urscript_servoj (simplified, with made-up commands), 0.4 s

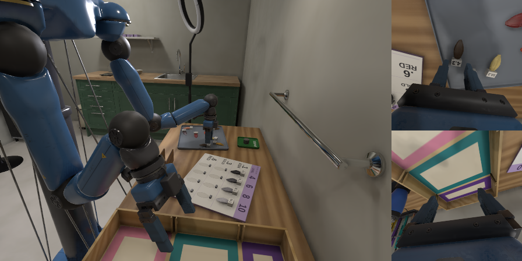R joints 15 5 137 0 -114 0, 462 -316 189, 44 -12 -89, 25 97 0, 94. L joints 26 15 99 0 -114 -36, 471 401 51, 0 -1 -100, 18 98 0, 38. Torso joints 638. Base. Camera 539 -617 540, -13 91 -39, 99 15 2
right: servoj([0.2535, 0.0806, 2.3852, -0.0061, -1.9956, -0.0006])
right: rq_move(0)
left: servoj([0.4460, 0.2531, 1.7303, 0.0061, -1.9844, -0.6221])
left: rq_move(152)
set_torso([0.638])
set_base([0.000, 0.000, 0.0000])

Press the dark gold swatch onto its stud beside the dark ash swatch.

left: servoj([0.4435, 0.2343, 1.6801, -0.0035, -1.9133, -0.6231])
set_base([0.000, 0.000, -0.0002])
